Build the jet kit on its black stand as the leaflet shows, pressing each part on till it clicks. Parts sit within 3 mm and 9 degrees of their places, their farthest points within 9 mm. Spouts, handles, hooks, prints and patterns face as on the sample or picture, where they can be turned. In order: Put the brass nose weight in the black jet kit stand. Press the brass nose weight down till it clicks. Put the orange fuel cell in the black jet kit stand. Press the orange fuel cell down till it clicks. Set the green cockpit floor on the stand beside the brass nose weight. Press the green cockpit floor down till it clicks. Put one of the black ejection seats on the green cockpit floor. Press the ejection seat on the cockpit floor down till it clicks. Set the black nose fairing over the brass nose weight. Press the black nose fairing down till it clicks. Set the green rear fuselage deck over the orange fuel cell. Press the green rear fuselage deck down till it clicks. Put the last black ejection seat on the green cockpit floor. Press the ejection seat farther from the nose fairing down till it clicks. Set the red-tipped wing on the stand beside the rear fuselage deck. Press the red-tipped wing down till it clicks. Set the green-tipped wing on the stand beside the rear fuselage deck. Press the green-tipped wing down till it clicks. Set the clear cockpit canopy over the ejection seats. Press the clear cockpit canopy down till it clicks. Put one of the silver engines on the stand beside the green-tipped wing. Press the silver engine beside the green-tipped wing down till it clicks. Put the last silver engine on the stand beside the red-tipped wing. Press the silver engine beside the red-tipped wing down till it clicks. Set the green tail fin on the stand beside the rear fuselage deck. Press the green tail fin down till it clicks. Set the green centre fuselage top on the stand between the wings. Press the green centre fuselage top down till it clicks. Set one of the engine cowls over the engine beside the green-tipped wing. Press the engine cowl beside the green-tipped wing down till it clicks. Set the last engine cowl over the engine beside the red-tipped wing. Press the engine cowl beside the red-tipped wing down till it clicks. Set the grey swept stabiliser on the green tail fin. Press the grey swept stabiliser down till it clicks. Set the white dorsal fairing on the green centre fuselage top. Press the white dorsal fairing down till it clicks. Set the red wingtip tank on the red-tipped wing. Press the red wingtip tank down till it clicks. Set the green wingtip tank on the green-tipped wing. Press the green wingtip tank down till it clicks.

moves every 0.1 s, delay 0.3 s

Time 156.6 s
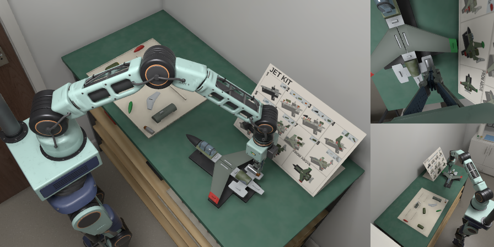C553 R563776408508600500568494573000e481667421

R500501500
hold
hold
R500498500500500500527
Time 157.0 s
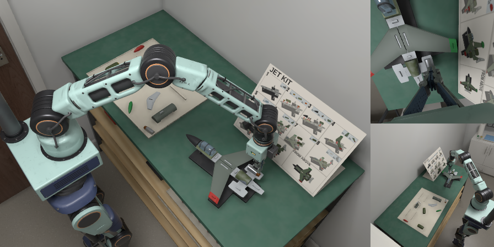C553 R563775408509600500568494573000e481666421

R499493501500499500500
R497485502500496500500
R492479505500491500500
R478475513500481500500
R461476522501471500500
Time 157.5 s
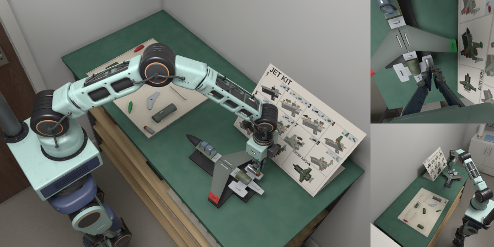C553 R563773408509600500567494574013e480665421

R453483526501465501500
R453493525500463501500
R456500524500462502500
R458501523500462502500
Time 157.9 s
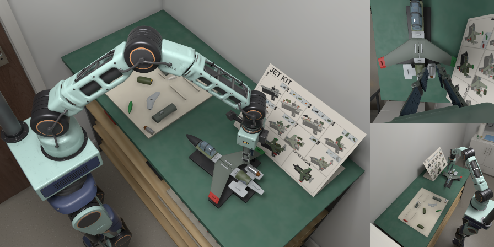C553 R551763415509600504539493592027e472651421

R459502523500461502500
R462503522500462501500
R463505520500462502500
R463505520500462502500
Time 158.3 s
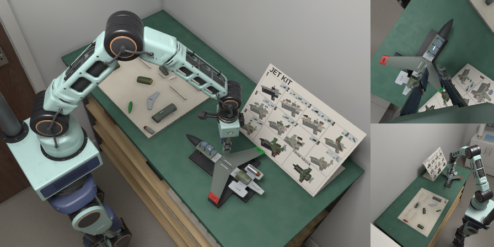C553 R531763426504600507483494598027e462640419

R464505520500462501500
R464506520499462501500
R463507520499462501500
R464507520500463501500
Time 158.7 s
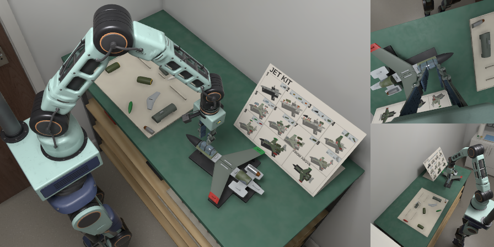C553 R515765435499600507432494573027e456634418

R463507520500462501500
R462508521499462501500
R460509522499462501500
R460510523499462500500
